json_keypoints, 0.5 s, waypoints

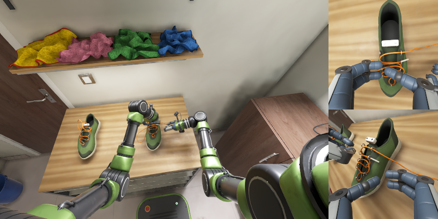R 554 -94 983, 39 63 -67, 55 -75 -38, 10, tips 0 -14 130, 12 13 131, -12 13 131. L 578 13 1014, 23 12 -97, -19 -97 -16, 4, tips 0 11 130, 12 -10 131, -12 -10 131. Base. Camera 107 -12 1785, 59 -9 -80, -15 -99 0
{"right": {"points": [507.4, -169.2, 1064.0, 546.1, -82.5, 989.0, 562.7, -105.2, 977.5], "thumb": [0.0, -14.3, 129.7], "index": [11.5, 12.9, 130.7], "middle": [-11.5, 13.4, 130.7]}, "left": {"points": [550.5, -1.5, 1129.9, 575.4, 1.2, 1011.9, 579.9, 24.3, 1015.8], "thumb": [0.0, 11.0, 129.6], "index": [11.5, -9.8, 130.6], "middle": [-11.5, -10.0, 130.5]}, "base": [0.0, 0.0, 0.000]}

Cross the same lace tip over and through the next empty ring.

{"right": {"points": [553.7, -135.0, 1074.5, 567.3, -48.0, 991.6, 586.7, -67.8, 979.6], "thumb": [0.0, -14.4, 129.7], "index": [11.5, 13.0, 130.6], "middle": [-11.5, 13.8, 130.6]}, "left": {"points": [550.9, 6.0, 1133.3, 575.7, 8.5, 1015.2, 580.4, 32.3, 1019.3], "thumb": [0.0, 11.7, 129.2], "index": [11.5, -9.7, 130.7], "middle": [-11.5, -9.5, 130.1]}, "base": [-0.2, 0.0, 0.000]}
